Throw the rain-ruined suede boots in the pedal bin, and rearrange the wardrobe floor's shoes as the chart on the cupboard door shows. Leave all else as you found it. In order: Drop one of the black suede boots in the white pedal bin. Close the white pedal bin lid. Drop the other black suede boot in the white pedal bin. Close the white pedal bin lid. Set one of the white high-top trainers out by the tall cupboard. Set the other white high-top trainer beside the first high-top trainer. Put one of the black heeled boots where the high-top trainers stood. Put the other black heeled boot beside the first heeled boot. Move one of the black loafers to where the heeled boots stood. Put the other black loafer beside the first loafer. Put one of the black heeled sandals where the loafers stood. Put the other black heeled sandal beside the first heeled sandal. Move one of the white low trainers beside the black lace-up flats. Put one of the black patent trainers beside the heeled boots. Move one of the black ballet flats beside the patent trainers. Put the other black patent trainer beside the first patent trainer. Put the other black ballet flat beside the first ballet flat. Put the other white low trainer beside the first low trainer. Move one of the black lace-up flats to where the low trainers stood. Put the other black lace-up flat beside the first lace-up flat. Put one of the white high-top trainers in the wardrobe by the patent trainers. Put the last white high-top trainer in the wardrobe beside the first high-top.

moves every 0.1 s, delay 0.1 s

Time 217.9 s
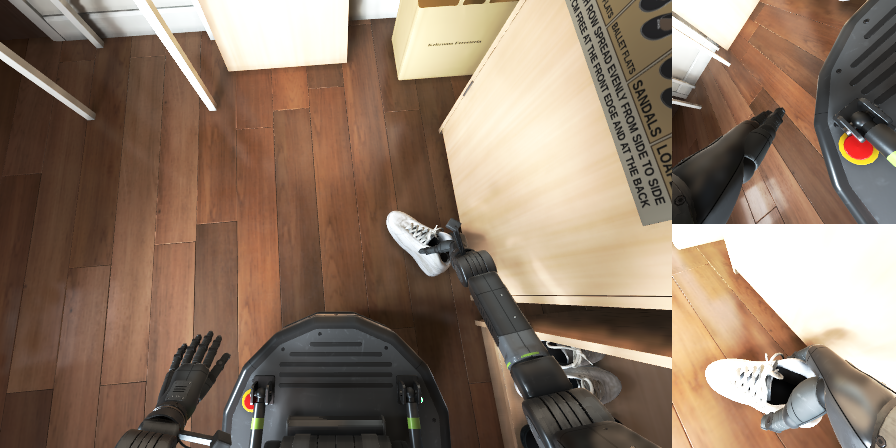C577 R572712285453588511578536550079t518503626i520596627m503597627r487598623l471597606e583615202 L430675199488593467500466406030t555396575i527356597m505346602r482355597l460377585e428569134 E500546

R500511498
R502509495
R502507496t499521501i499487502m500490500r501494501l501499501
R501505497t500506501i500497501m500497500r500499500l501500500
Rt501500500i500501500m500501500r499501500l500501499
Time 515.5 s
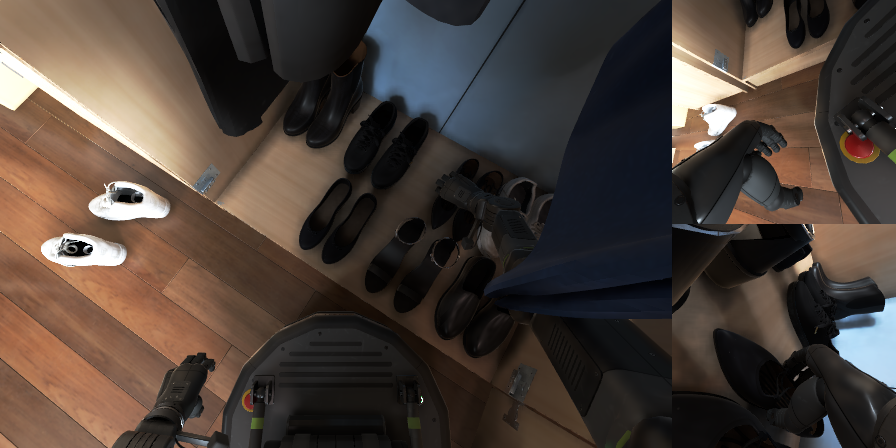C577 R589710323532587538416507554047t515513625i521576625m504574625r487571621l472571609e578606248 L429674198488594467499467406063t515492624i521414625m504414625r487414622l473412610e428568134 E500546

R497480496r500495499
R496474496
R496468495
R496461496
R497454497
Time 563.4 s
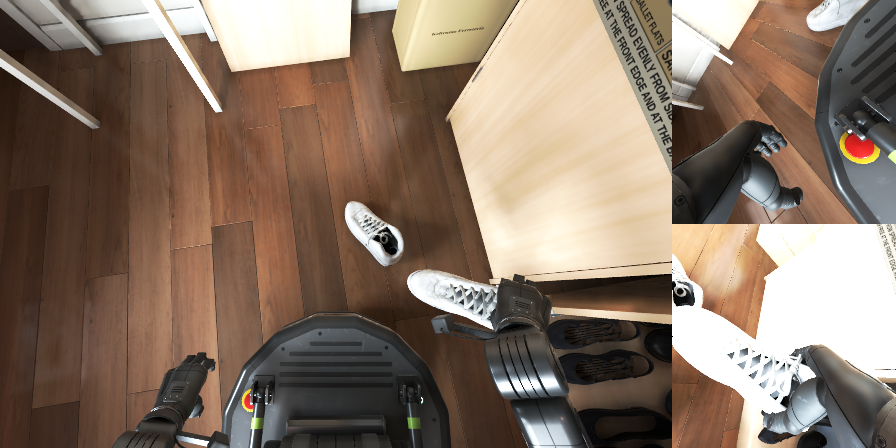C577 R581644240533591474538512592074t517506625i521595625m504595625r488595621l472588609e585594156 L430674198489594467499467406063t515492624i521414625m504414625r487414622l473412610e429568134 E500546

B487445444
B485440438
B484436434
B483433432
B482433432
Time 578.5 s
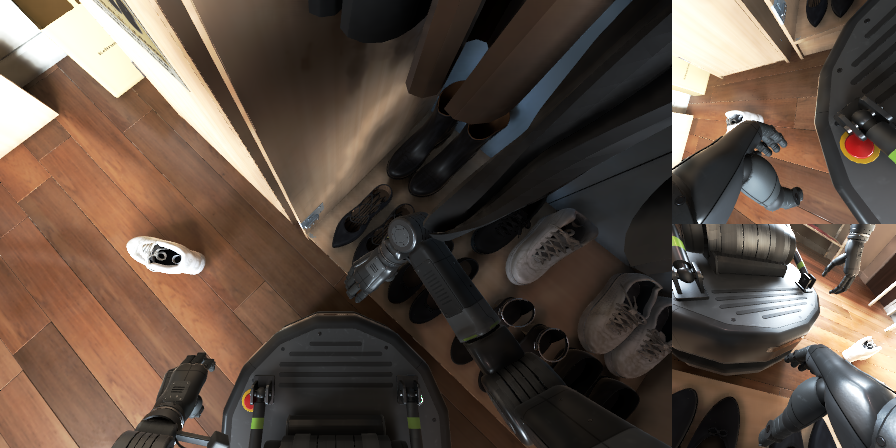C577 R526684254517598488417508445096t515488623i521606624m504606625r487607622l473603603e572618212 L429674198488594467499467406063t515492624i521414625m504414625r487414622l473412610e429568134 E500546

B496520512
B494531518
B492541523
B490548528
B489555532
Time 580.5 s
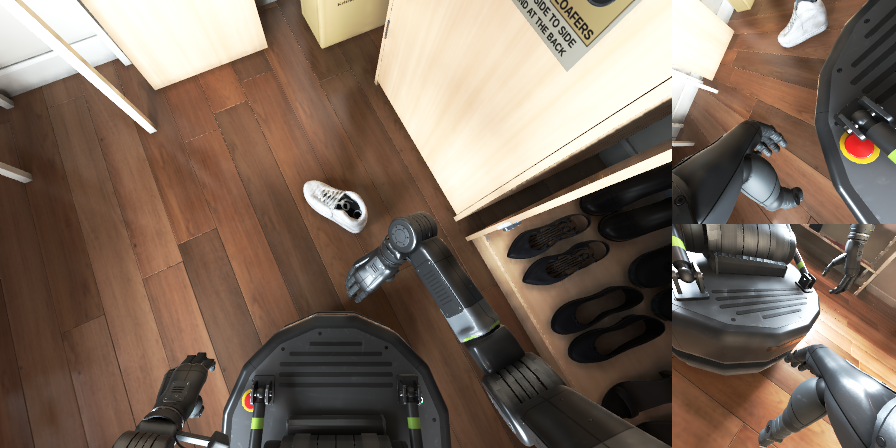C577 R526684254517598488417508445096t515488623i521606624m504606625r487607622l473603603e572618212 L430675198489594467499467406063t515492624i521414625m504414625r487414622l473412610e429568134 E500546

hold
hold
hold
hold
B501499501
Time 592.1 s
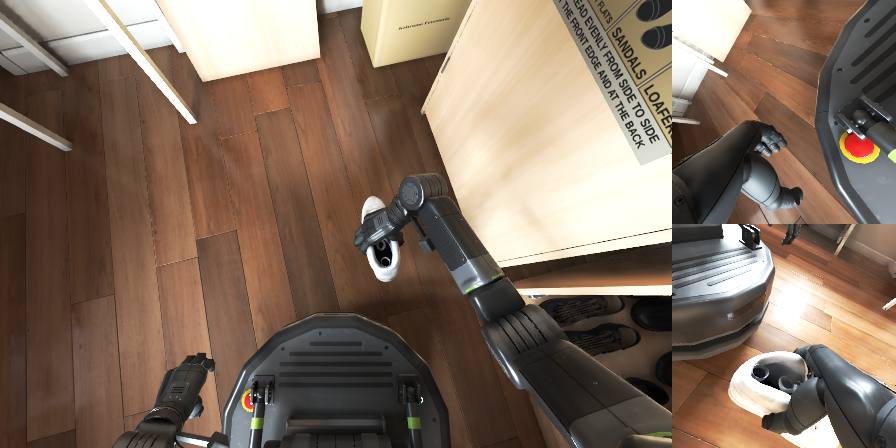C577 R531685279524595480404520478075t518504625i520594625m504594625r487593622l473589609e573615234 L429674198488594467499467406063t515492624i521414625m504414625r487414622l473412610e431568136 E500546

B458527468
B466522474
B476515482
R500499500 B488508491
hold
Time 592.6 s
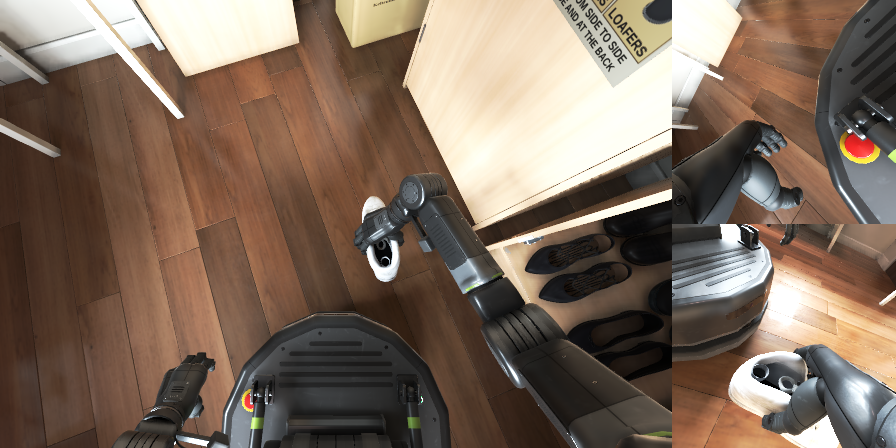C577 R531685279524595479404520479075t518504625i520594625m504594625r487593622l473589609e572615232 L430675199489594467499467406063t515492624i521414625m504414625r487414622l473412610e429568135 E500546

hold
hold
hold
hold
hold
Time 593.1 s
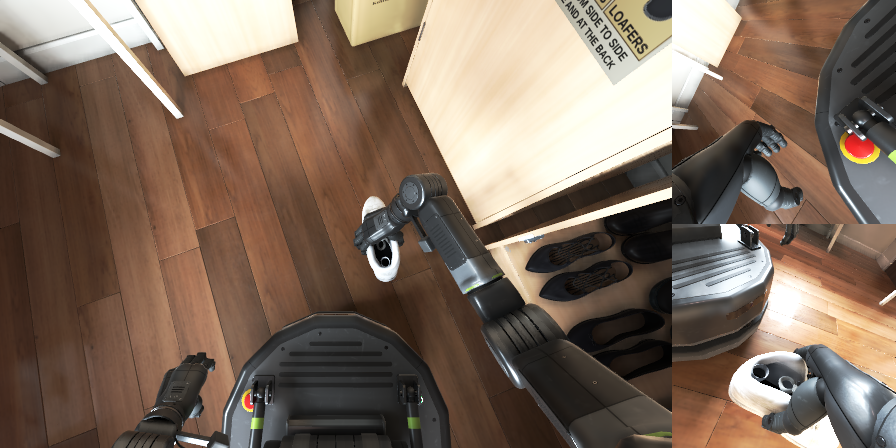C577 R531685278524595479404520479075t518504625i520594625m504594625r487593622l473589609e572615230 L429674198488594467499467406063t515492624i521414625m504414625r487414622l473412610e428568134 E500546

hold
R501497500500503499500
R503496499499507498500
R504496499498510497500
R504496499498512497500
R505495499498514496500
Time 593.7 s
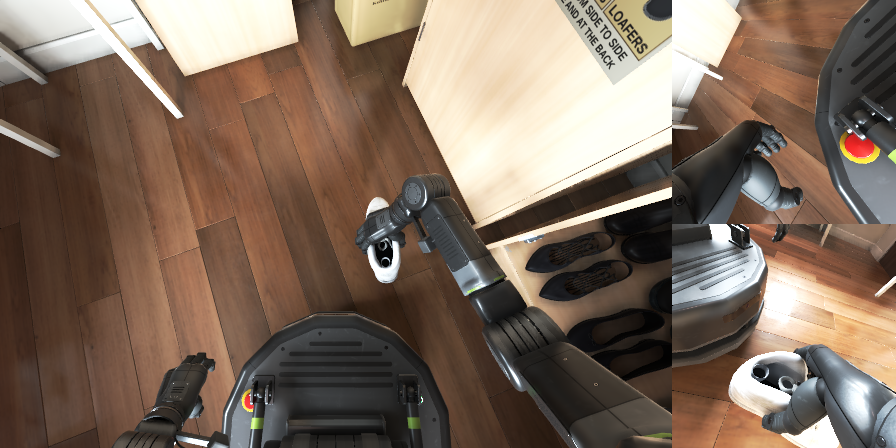C577 R532685278524594475403522487075t518504625i520594625m504594625r487593622l473589609e572615229 L429674198488594467499467406063t515492624i521414625m504414625r487414622l473412610e428568134 E500546

R507495498497515495500
R507495498497516495500
R507495498497517495500
R509496498497518495500
R509495498496518495500
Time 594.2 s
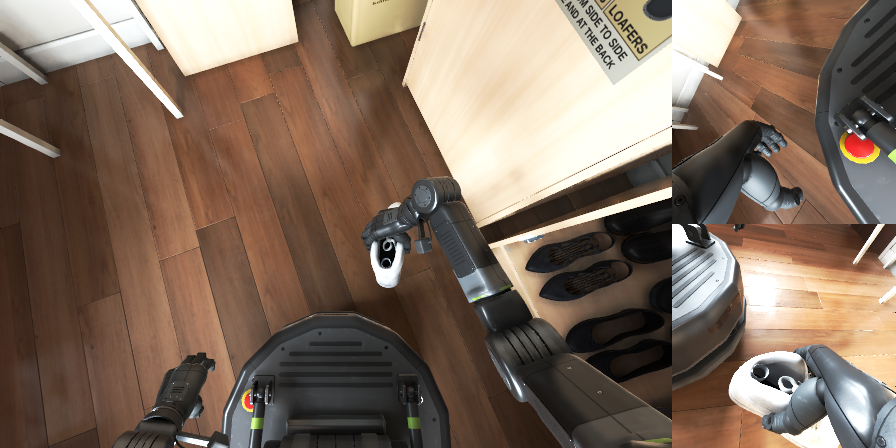C577 R535683277523590462405530513075t518504625i520594625m504594625r487593622l473589609e573616225 L429674198488594467499467406063t515492624i521414625m504414625r487414622l473412610e428568134 E500546

R509496498496517495500
R510495498497517495500
R511496498497517495500
R511496497496518494500
R510496498496518495500
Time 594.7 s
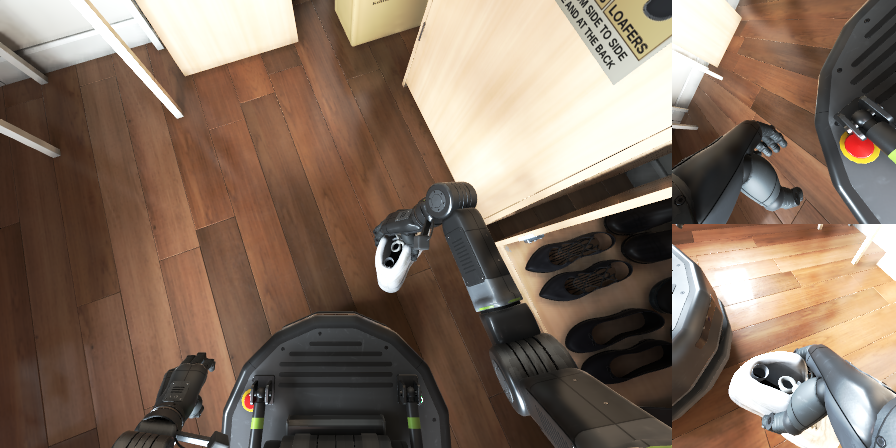C577 R540682275516585450417539540075t518504625i520594625m504594625r487593622l473589609e574617220 L429674198488594467499467406063t515492624i521414625m504414625r487414622l473412610e428568134 E500546

R511496497497517495500
R512496498497517495500
R512496497496517494500
R512496497496517494500
R513497496497518495500
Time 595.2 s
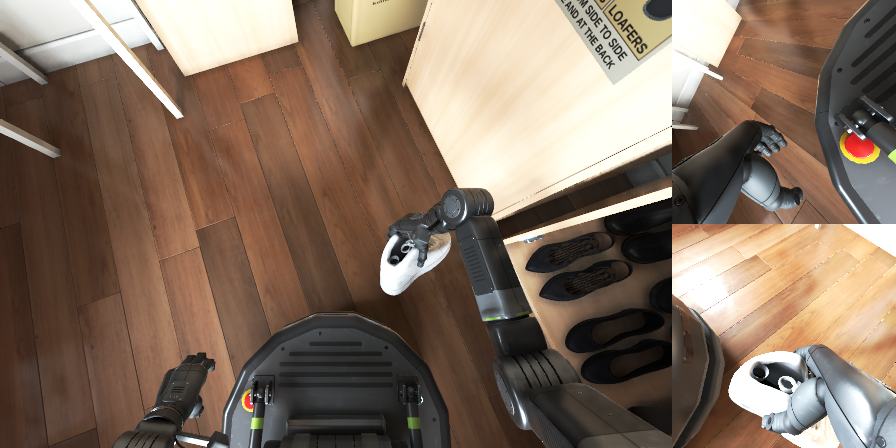C577 R546681273505580440438549561075t518504625i520594625m504594625r487593622l473589609e575617215 L429674198488594467499467406063t515492624i521414625m504414625r487414622l473412610e428568134 E500546

R514497496497518495500
R514496496496517495500
R514496496496517495500t501544491i500475499m500483498r501495500e496501491
R514497496497518495500
R514497495497517495500
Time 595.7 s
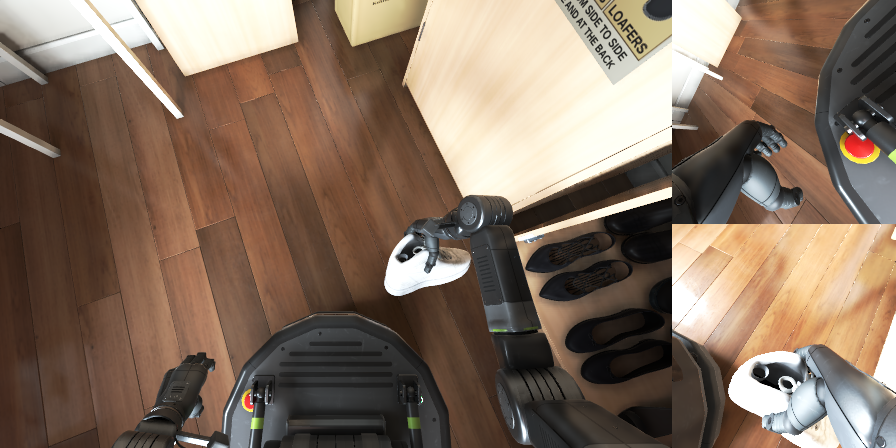C577 R553680271491576436466558574075t517504625i520594625m504594625r487593622l473589609e575617209 L429674198488594467499467406063t515492624i521414625m504414625r487414622l473412610e428568134 E500546

R516496495497517494500
R516496495496518494500e505498491
R516497495497518494500t501545491i500474499m500482498e511497491
R517497494497517495500e509497490
R517496493497517495500
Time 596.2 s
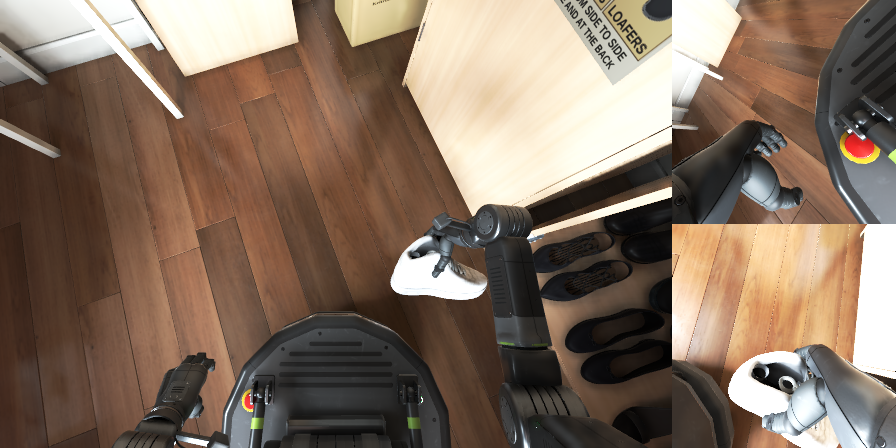C577 R560679269477574437497564577075t518504625i520594625m504594625r488593622l473589609e576617204 L429674198488594467499467406063t515492624i521414625m504414625r487414622l473412610e428568134 E500546

R517495494497518494500
R517497493497518494500
R518496493497518495500
R519496492497517495500
R519495492497517494500
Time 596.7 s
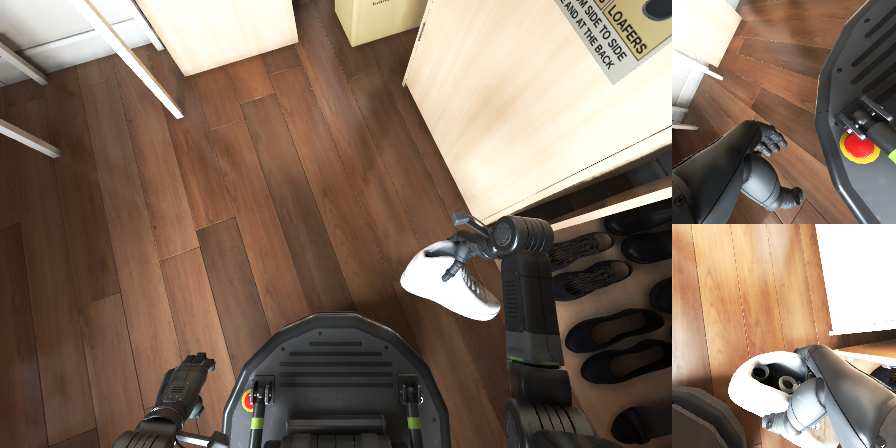C577 R569678265463574444527566570075t518504625i520594625m504594625r488593622l473589609e576616198 L429674198488594467499467406063t515492624i521414625m504414625r487414622l473412610e428568134 E500546

R519496491497517494500
R519496491498518494500e503498489
R520495491498518494500e509496488
R520495490498517494500e507496489
R520494490498517494500
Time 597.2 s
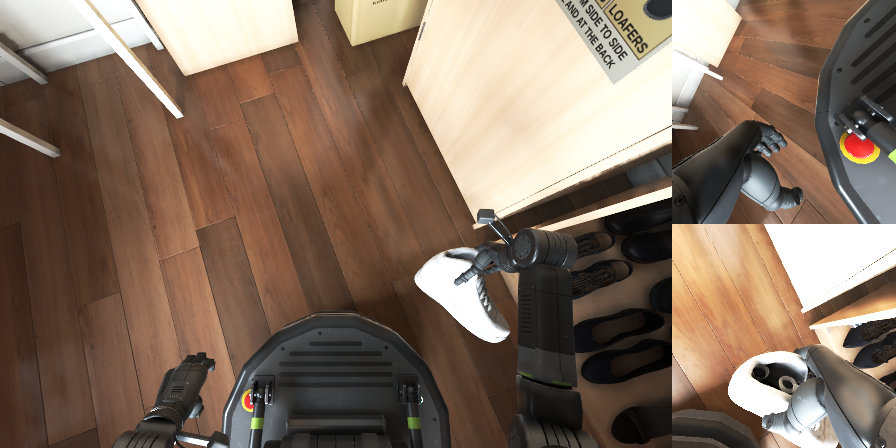C577 R579676261454577455555564554075t518504625i520594625m504594625r488593622l473589609e576615192 L429674198488594467499467406063t515492624i521414625m504414625r487414622l473412610e428568134 E500546

R520494489498517494500
R520494489498517493500
R521494488498518493500e502496489
R521493488499518494500e509494488
R522492487499517494500e506495488
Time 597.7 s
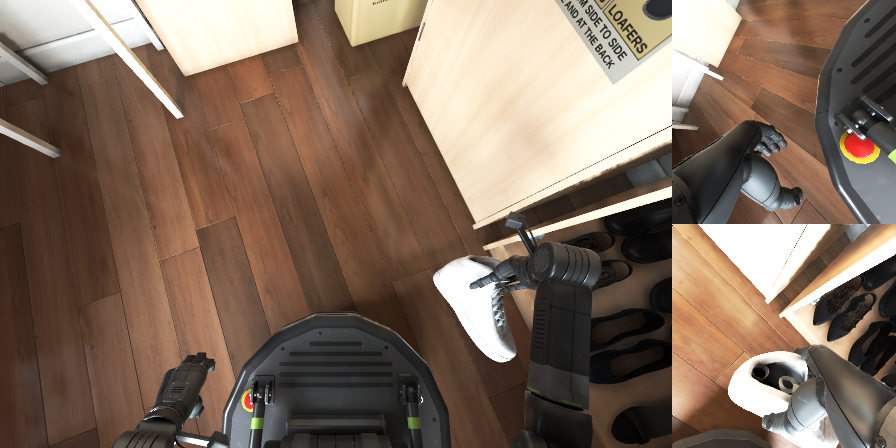C577 R590675256451582469576557531075t518504625i520594625m504594625r488593622l473589609e576614186 L429674198488594467499467406063t515492624i521414625m504414625r487414622l473412610e428568134 E500546

R521492486498517493500e499497490
R521491486499517493500e496498491
R521491485499517493500e502496489
R521491484499517493500e507494488
R522490485499517492500e504494489
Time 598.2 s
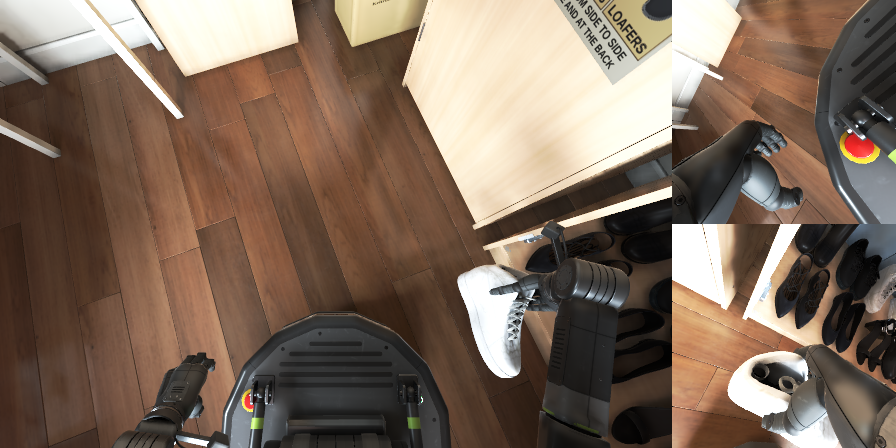C577 R601671249454587485588547504075t518504625i521594625m504594625r488593622l473589609e577612180 L429674198488594467499467406063t515492624i521414625m504414625r487414622l473412610e428568134 E500546

R521490484500516492500e498497491
R521489483500517492500e496497491
R520488482500517493500e504494489
R521487483500516492500e506492488
R521487481500516491500e501495490
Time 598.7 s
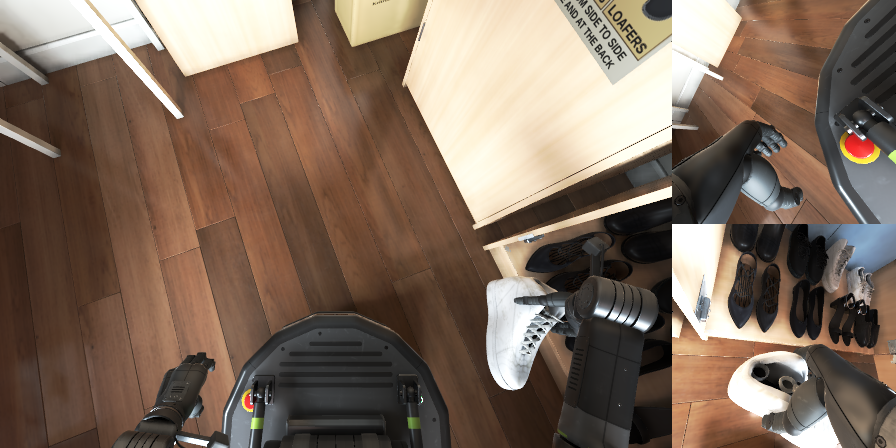C577 R613667241465594499591534476075t518504625i521594625m504594625r488593622l473589609e577609174 L429674198488594467499467406063t515492624i521414625m504414625r487414622l473412610e428568134 E500546

R521486481501516491500e497496491
R520486481501516492500e503493488
R519485481501516492500e505491488
R519483480501516491500e500494490
R518483479501516490500e496496492
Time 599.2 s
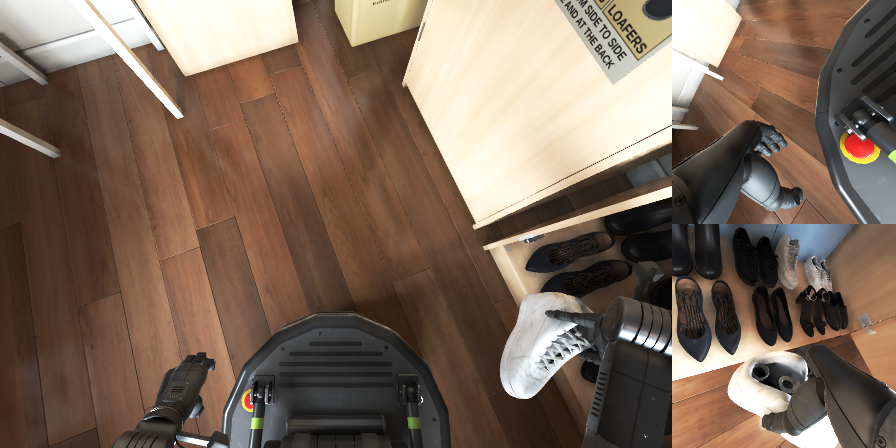C577 R625661232482598510584521450075t518504625i521594625m504593625r488593622l473589609e578605168 L429674198488594467499467406063t515492624i521414625m504414625r487414622l473412610e428568134 E500546

R518483479501515490500e502492489
R518482479501515490500e504491488
R518481479501515490500e500494491
R516481479502514490500e500493490
R514483482502512491500e505490489
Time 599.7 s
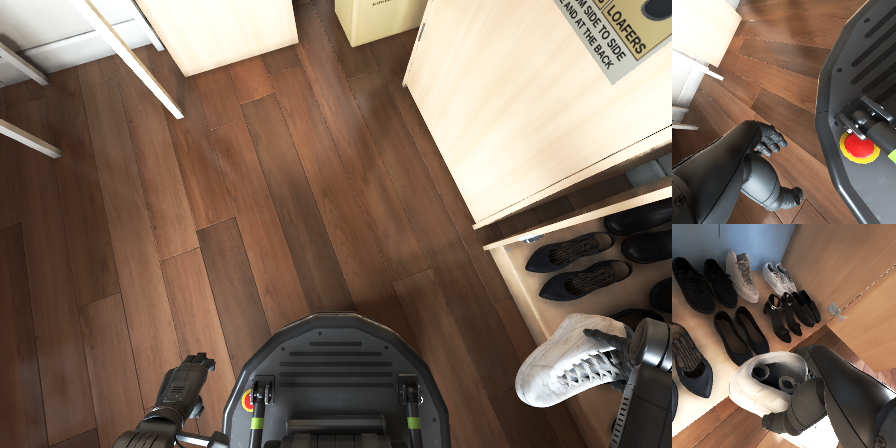C577 R636652221504599515569508428075t518504625i520594625m504593625r488593622l473589609e577602163 L429674198488594467499467406063t515492624i521414625m504414625r487414622l473412610e428568134 E500546

R512485484501511493500e504493492
R509487488501509494500e500497496
R507489489501507495500
R504493494500504497500
R501496498
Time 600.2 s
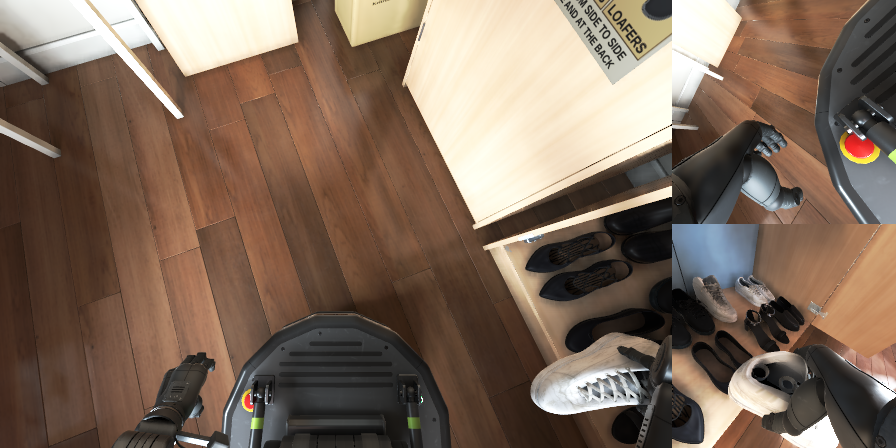C577 R642645213520597516555503417075t518504625i520594625m504593625r488593622l473589609e577599159 L429674198488594467499467406063t515492624i521414625m504414625r487414622l473412610e428568134 E500546

hold
hold
R500498500500500501500
B500499500
B500495498
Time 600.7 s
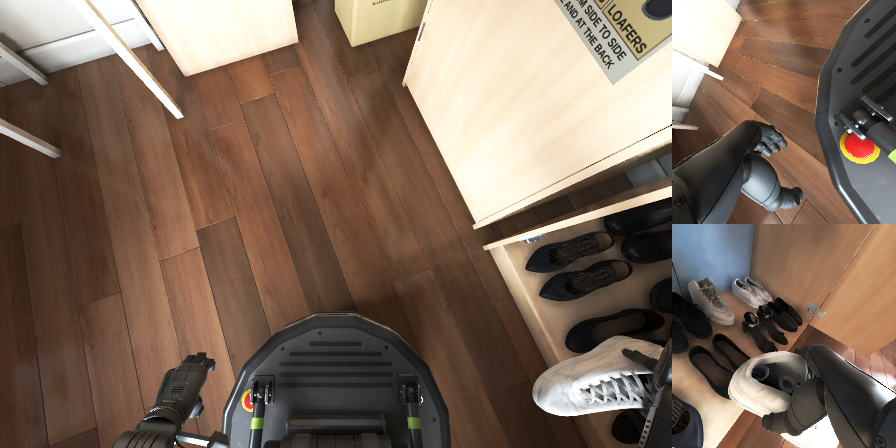C577 R643645212521597516554502416075t518504625i520594625m504593625r488593622l473589609e577599159 L429674198488594467499467406063t515492624i521414625m504414625r487414622l473412610e428568134 E500546

B500486495
B500475491
B499465487
B499457484
B499449481
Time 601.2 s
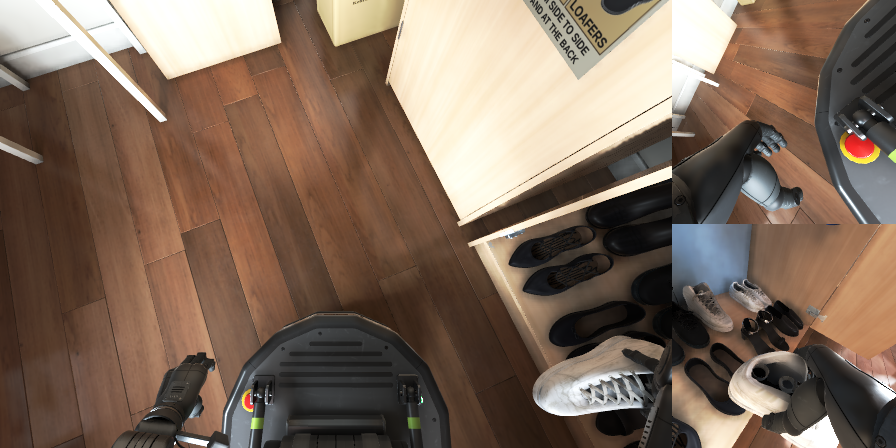C577 R643645212521597516554502416075t518504625i520594625m504593625r488593622l473589609e575599159 L429674198489594467499467406063t515492624i521414625m504414625r487414622l473412610e426568134 E500546

B498442479
R500499500 B498437477
B498434476
B498431474
B497430474
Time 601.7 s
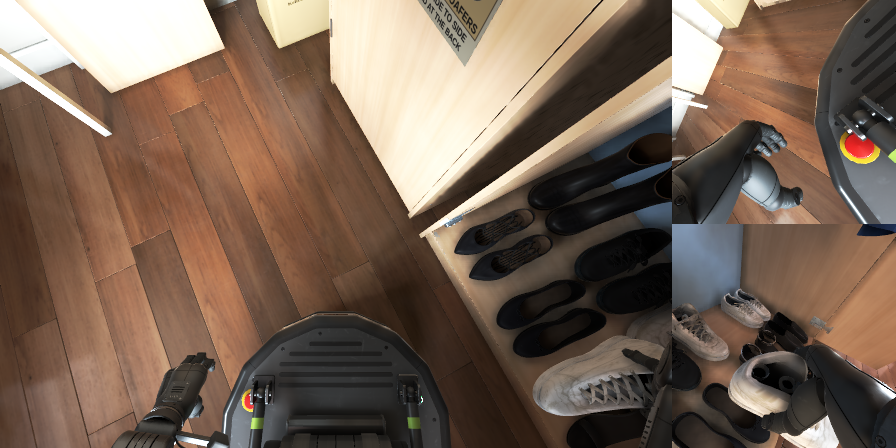C577 R643645212521597516554502416075t518504625i520594625m504593625r488593622l473589609e574599160 L429674198488594467499467406063t515492624i521414625m504414625r487414622l473412610e425568134 E500546

B497433475
B498434476
B498439477
B498444479
B499452482
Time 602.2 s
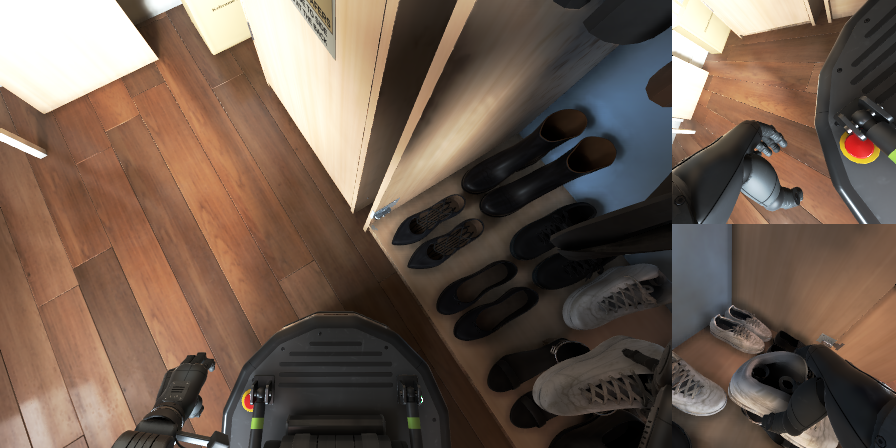C577 R642645212520597516554502416075t518504625i520594625m504593625r488593622l473589609e574599159 L429674198488594467500467406063t515492624i521414625m504414625r487414622l473412610e425568134 E500546

B499459485
B499468489
B500478492
B500488496
hold
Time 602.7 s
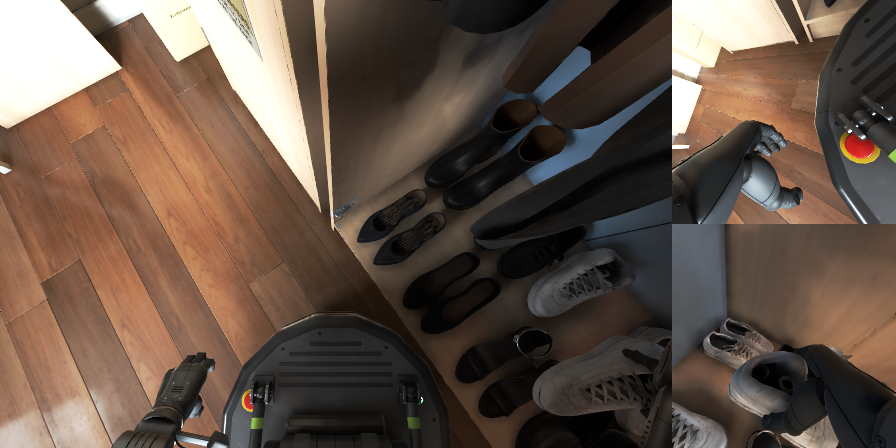C577 R642645212520597516554503416075t518504625i520594625m504593625r488593622l473589609e576599159 L428674199488594467500467406063t515492624i521414625m504414625r487414622l473412610e427568134 E500546

hold
hold
hold
hold
hold
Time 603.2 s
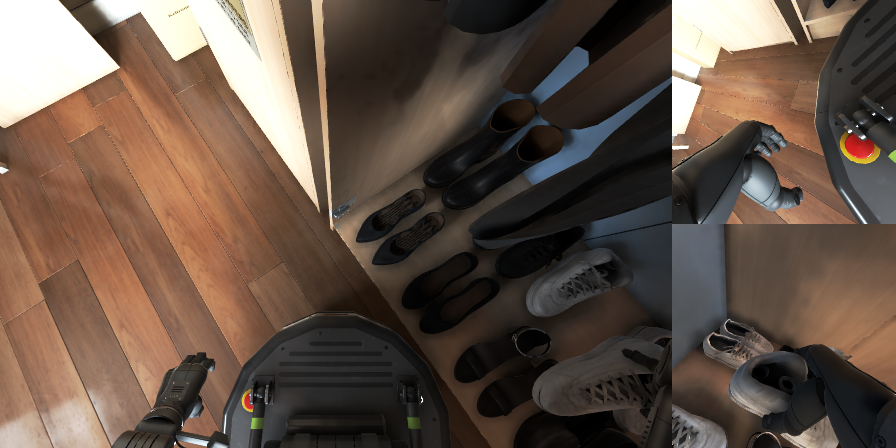C577 R643645212521597516554502416075t518504625i520594625m504593625r488593622l473589609e577599159 L429674198488594467499467406063t515492624i521414625m504414625r487414622l473412610e428568134 E500546

hold
R500498501
R504498504499500499500e501504506
R510497511498499498500e503511515
R517496518497499496500e505516525
R522495524496500495500e507520534
R524493528496500495500e508521541
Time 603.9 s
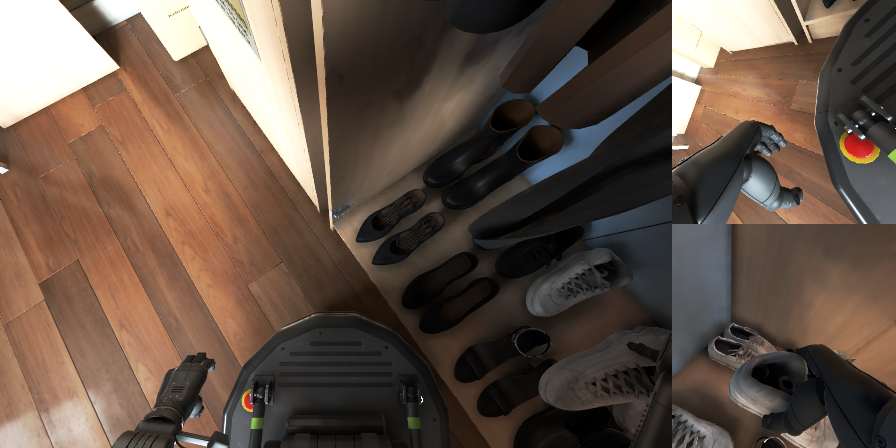C577 R647645216524596514555499416075t518504625i520594625m504593625r488593622l473589609e578603165 L429674198488594467499467406063t515492624i521414625m504414625r487414622l473412610e428568134 E500546

R524490530495500495500e509520545
R522488528494501495500e509516545
R519487525495501496500e507512542
R514488520496501498500e506508533
R509490513497501499500e504504523
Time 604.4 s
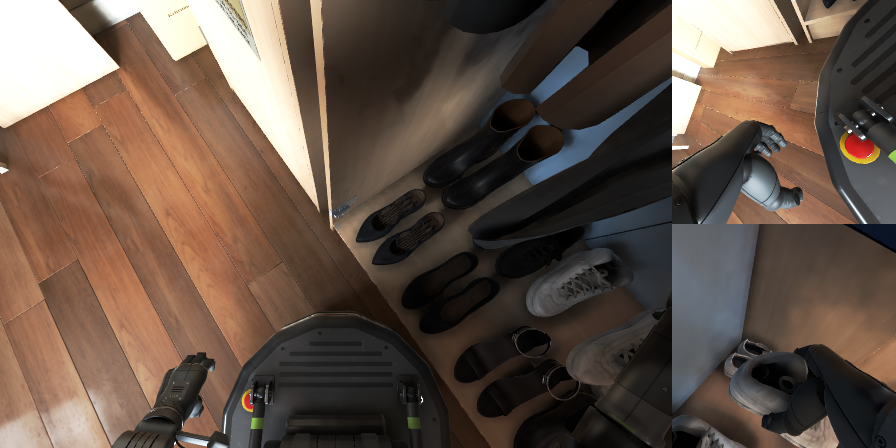C577 R660641230532595505554487417075t518504625i520593625m504593625r488593622l473589609e582612188 L429674198488594467499467406063t515492624i521414625m504414625r487414622l473412610e428568134 E500546

R504494506
hold
R499497500500500499500
hold
hold
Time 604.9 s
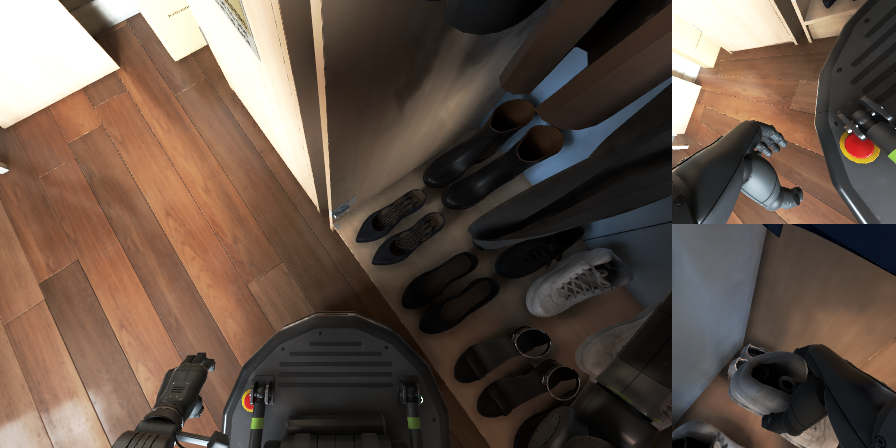C577 R662639234533594503553484416075t518504625i520593625m504593625r488593622l473589609e584613194 L429674198488594467499467406063t515492624i521414625m504414625r487414622l473412610e428568134 E500546

hold
hold
R499497499
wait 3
R510498501501499503500
R521498502502499506500
R531498504504498507500
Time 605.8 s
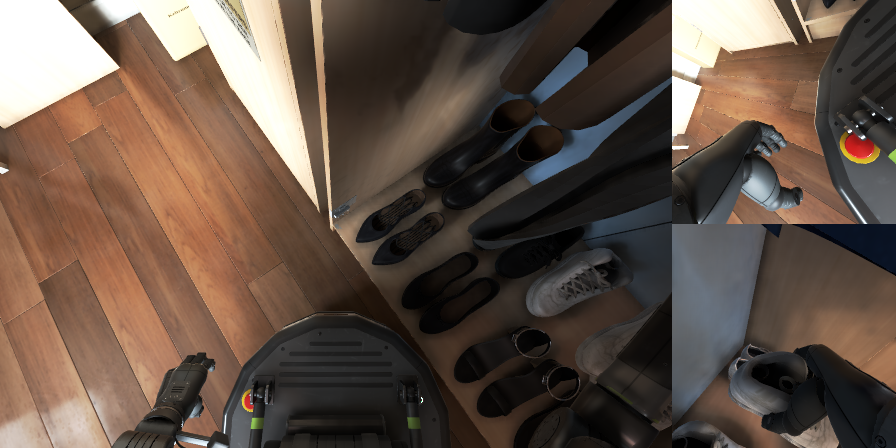C577 R664639234532595504553485417075t518504625i520593625m504593625r487593622l473589609e584613194 L429674198488594467499467406063t515492624i521414625m504414625r487414622l473412610e428568134 E500546

R535499505505498508500
R535504505506498509500
R533510505506497509500
R525520504505497506500
R516528504503498504500e510495506
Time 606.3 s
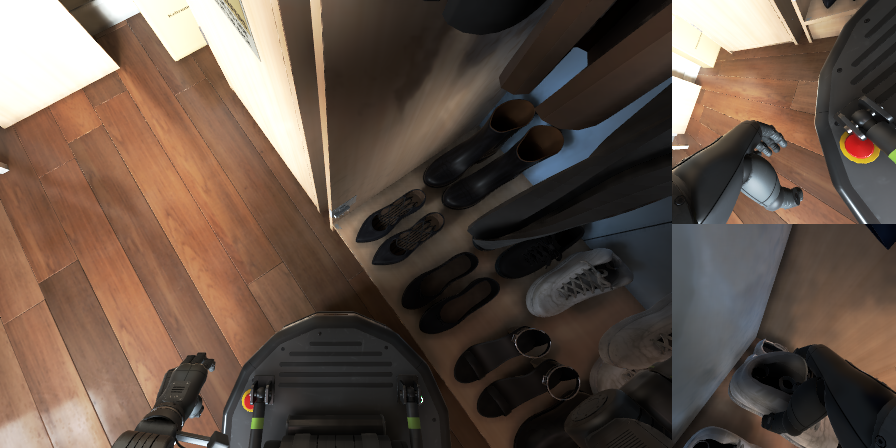C577 R681642237516598514557502418075t518504625i520594625m504593625r487593622l473588609e597608202 L429674198488594467499467406063t515492624i521414625m504414625r487414622l473412610e428568134 E500546

R508537503502498502500
R503542502
R498546501500499500500
R497544502500499500500
R498540502500499500500
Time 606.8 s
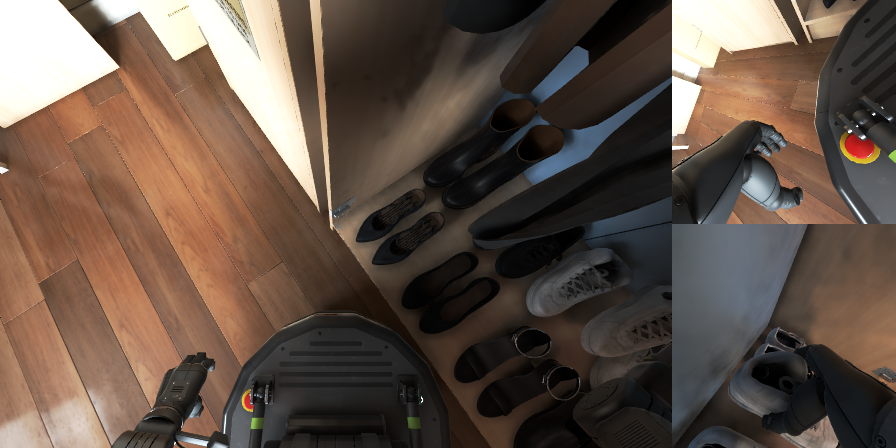C577 R685663238512598518560507420075t518504625i520594625m504593625r487593622l473588609e598608206 L429674198488594467499467406063t515492624i521414625m504414625r487414622l473412610e428568134 E500546

R499536501
R500530501
R501526502
R502519502
R502514501499499500500
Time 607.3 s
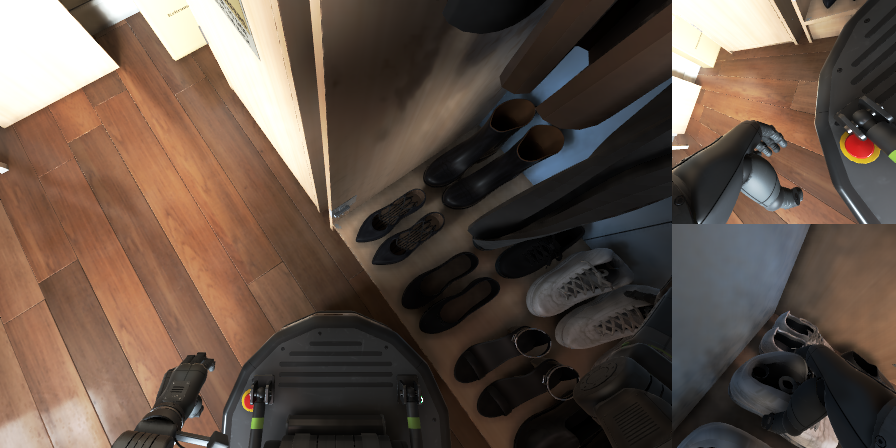C577 R685683239512598518561507421075t518504625i520594625m504593625r487593622l473589609e600607213 L429674198488594467499467406063t515492624i521414625m504414625r487414622l473412610e428568134 E500546

R503509502
R502508502500500500500t500544492m501483498r500495500
R501504501t499532498i500483502m500489500r500499501l500503499
Rt497505502i500497502m500502501r500504500l500509496
Rt497488499i500509500m500511500r500509500l499514494
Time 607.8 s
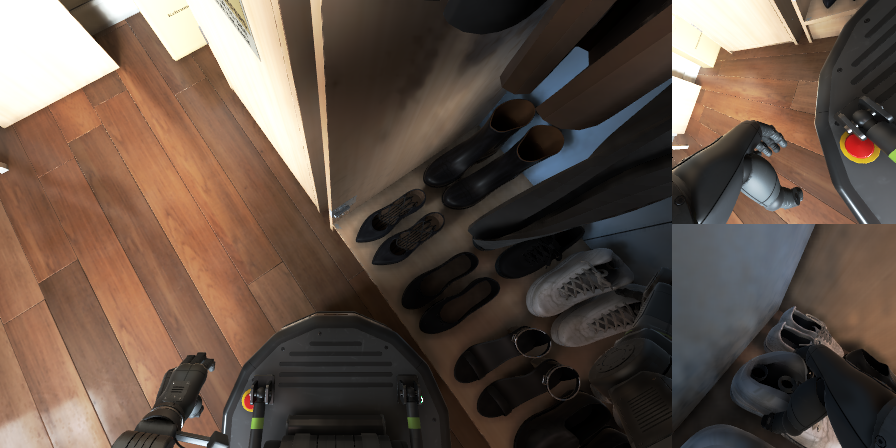C577 R687689241512598518561507421075t518503625i521594625m504593625r487593622l473589609e604604219 L429674198488594467499467406063t515492624i521414625m504414625r487414622l473412610e428568134 E500546

Rt497485498m500513500r500509500
Rt498486497i500507499m500511499r500508500l499509495
Rt499491497i500506498m500504500r500506500l500504498
Rt499494497i501505498
Rt499496498m500499500
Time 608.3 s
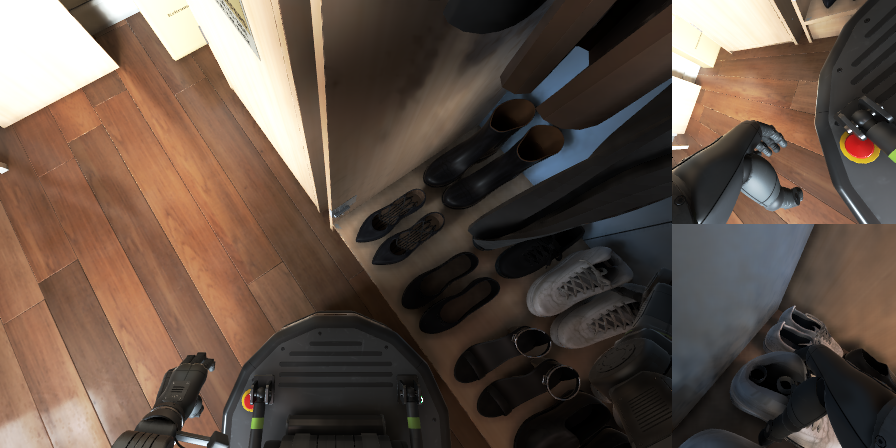C577 R687689240512598518561507421096t515487623i521607624m504607625r487605622l472602604e604604219 L429674198488594467499467406063t515492624i521414625m504414625r487414622l473412610e428568134 E500546

Ri500502499
R499499501t500498499i500502499
Rt501500500
Rt502502501i500501500
Rt502504502
Rt501505502
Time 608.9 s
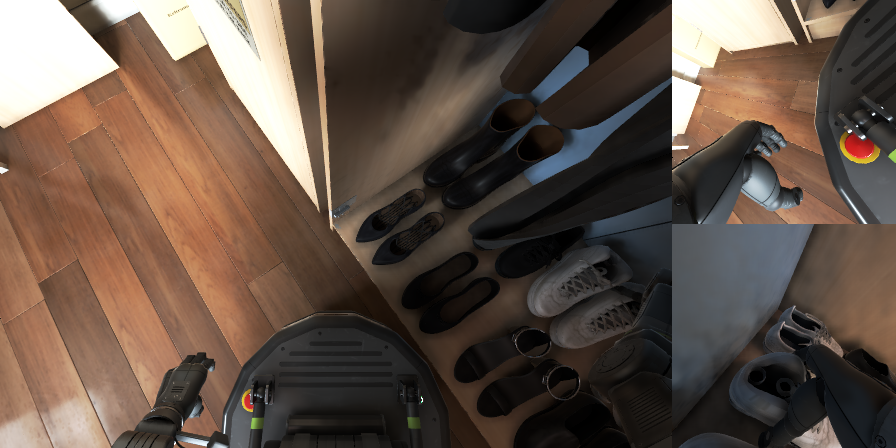C577 R687689240512598518561507421096t515486622i521606624m504606625r487607622l472604602e603604219 L429674198488594467499467406063t515492624i521414625m504414625r487414622l473412610e428568134 E500546

Rt501505501
Rt500504501i500499500
Rt500503501
Ri500498501
Rt500502500
hold
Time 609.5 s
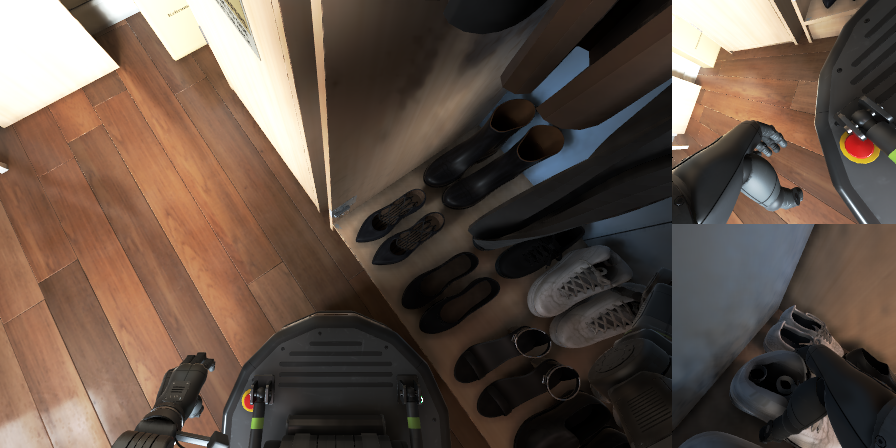C577 R687689240512598518561507421096t515491624i521607624m504606625r487607622l472604602e603604219 L429674198488594467499467406063t515492624i521414625m504414625r487414622l473412610e428568134 E500546

Ri500497501
Ri500497501
Ri500497501
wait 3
Ri499498500
hold
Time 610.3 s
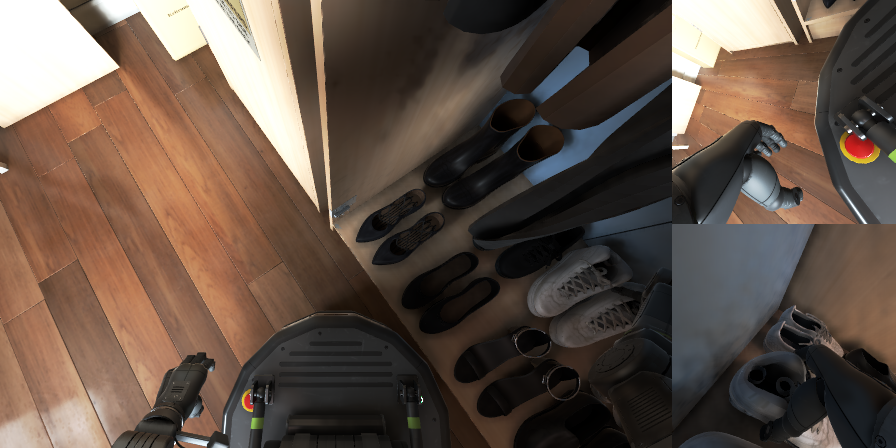C577 R687689241512598518561507421096t516492623i521605625m504606625r487607622l472604602e603604219 L429674198488594467499467406063t515492624i521414625m504414625r487414622l473412610e428568134 E500546

Ri499498500
Ri500501500
Ri501503500
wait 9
Ri500498501
hold
hold
hold
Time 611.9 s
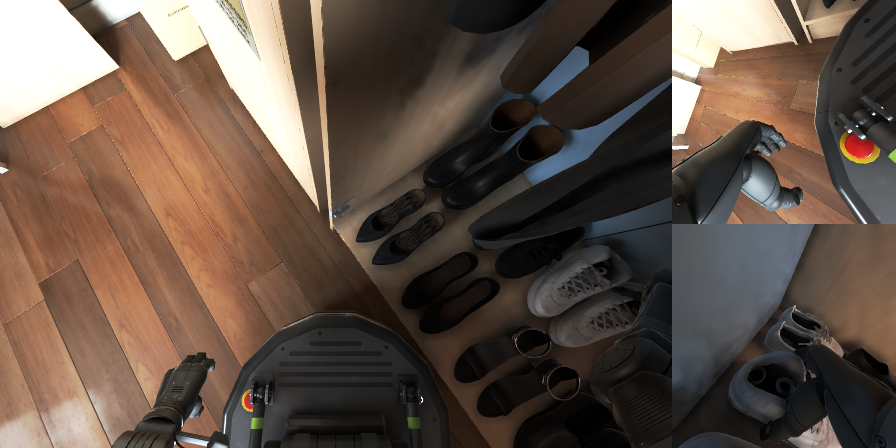C577 R687689240512598518561507421096t516492623i521605624m504606625r487607622l472604602e603604219 L429674198488594467499467406063t515492624i521414625m504414625r487414622l473412610e428568134 E500546

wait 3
Ri499499500
hold
R500497500
R499492499
R499484498i500501500
R499473498i501502499
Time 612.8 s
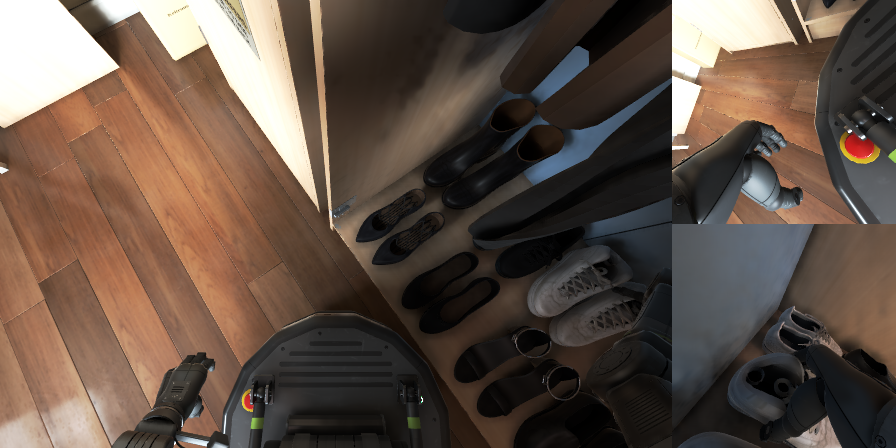C577 R686688240512598518561507421096t516492623i520602625m504606625r487607622l472604602e603604218 L429674198488594467499467406063t515492624i521414625m504414625r487414622l473412610e428568134 E500546

R499467498t500498500i501504499
R498464498t499496500
R498462498
R498465498t500498500
R499471499
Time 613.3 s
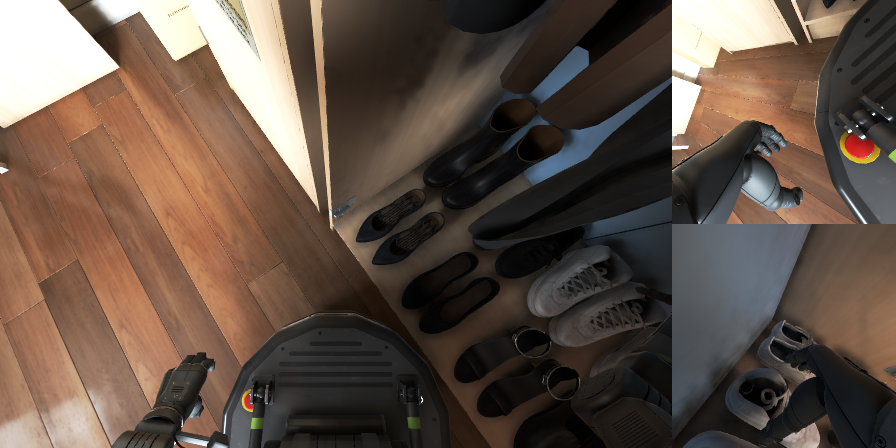C577 R686670239512598518561507421096t515489623i521605625m504606625r487607622l472604602e598608209 L429674198488594467499467406063t515492624i521414625m504414625r487414622l473412610e428568134 E500546

R500483499
hold
hold
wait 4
R501499501
hold
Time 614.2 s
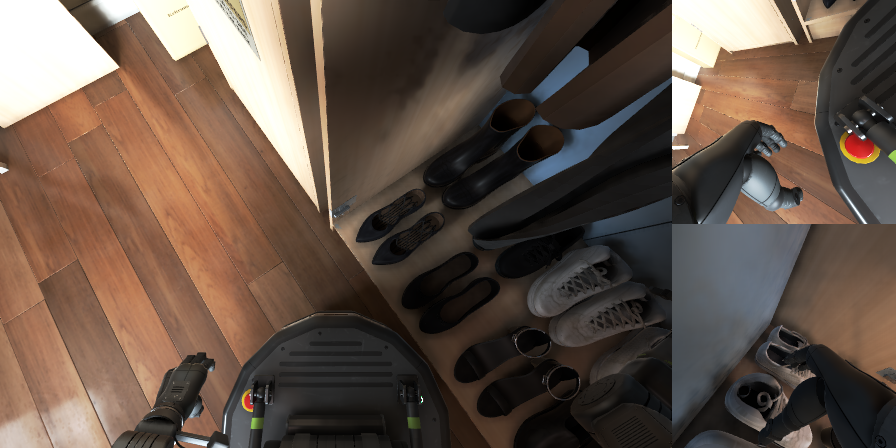C577 R686664239512598518561507421096t515488623i521605625m504606625r487607622l472604602e598608207 L429674198488594467499467406063t515492624i521414625m504414625r487414622l473412610e428568134 E500546

R500498500
hold
hold
R495500501499497500500t500499500i500501500
R490500502497493500500
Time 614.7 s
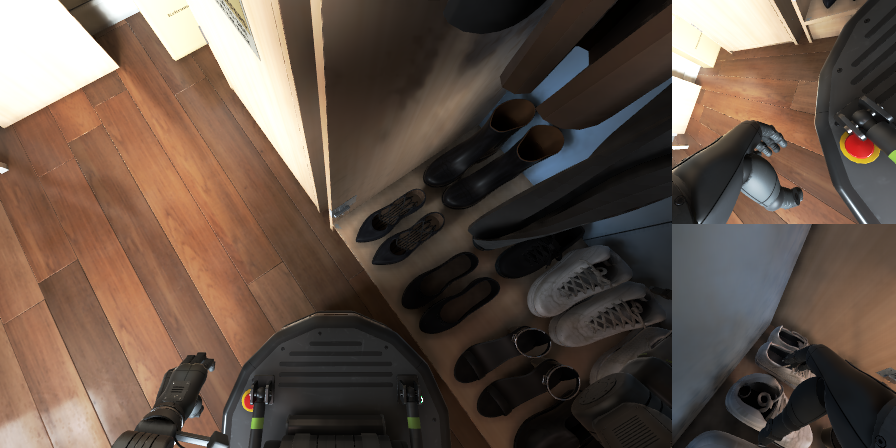C577 R686664239512598518561507421096t515488623i521605625m504606625r487607622l472604602e598608207 L429674198488594467499467406063t515492624i521414625m504414625r487414622l473412610e428568134 E500546

R486500503496490501500e494502488
R484500503495489501500e494502486
R481501504495487501500
R477502504494485502500
R474502504493484502500
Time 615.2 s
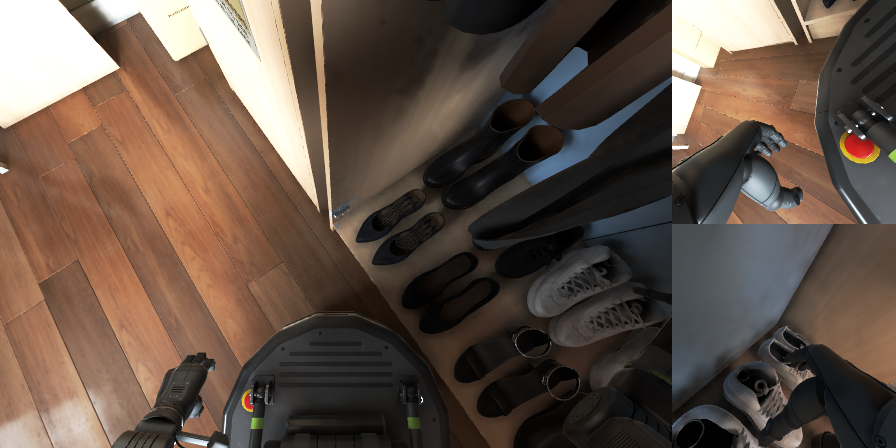C577 R679665241508599512574502433096t515488623i521606624m504606625r487607622l472604602e595610201 L429674198488594467499467406063t515492624i521414625m504414625r487414622l473412610e428568134 E500546

R472502504493483502500
R470502503494483503500
R469502503494483504500
R466503502494483504500
R465503502494483504500
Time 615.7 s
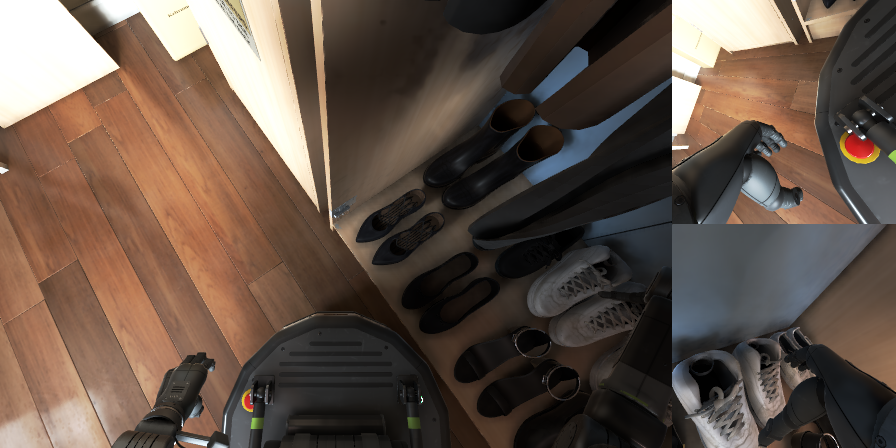C577 R663667242501600501591499459096t515488623i521606624m504606625r487607622l472604602e588611192 L429674198488594467499467406063t515492624i521414625m504414625r487414622l473412610e428568134 E500546

R463503501494484504500e491497479
R462503500494484505500
R461503499495483505500
R459502498495483506500
R458500497495483506500
